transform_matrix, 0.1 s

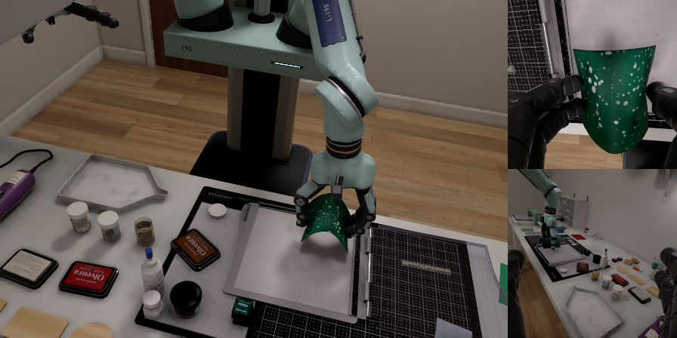R 539 -302 304, 60 79 -7, 80 -60 11, 152, tips 0 -92 177, 15 90 178, -15 90 178. L 722 348 72, 2 15 -99, 2 -99 -15, 72, tips 0 75 176, 15 -19 178, -15 -19 178. Camera 1329 292 690, -75 -15 -65, -25 97 5
right matrix: -0.049 0.795 0.604 0.539 0.125 -0.595 0.794 -0.302 0.991 0.115 -0.070 0.304; gripper: 0.152; thumb: 0.000 -0.092 0.177; index: 0.015 0.090 0.178; middle: -0.015 0.090 0.178
left matrix: 1.000 0.018 0.015 0.722 0.016 -0.988 0.152 0.348 0.018 -0.152 -0.988 0.072; gripper: 0.072; thumb: 0.000 0.075 0.176; index: 0.015 -0.019 0.178; middle: -0.015 -0.019 0.178

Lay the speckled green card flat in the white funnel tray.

right matrix: -0.050 0.795 0.604 0.539 0.125 -0.595 0.794 -0.302 0.991 0.115 -0.069 0.304
left matrix: 1.000 0.018 0.015 0.722 0.016 -0.988 0.152 0.340 0.017 -0.152 -0.988 0.073; gripper: 0.071; thumb: 0.000 0.075 0.177
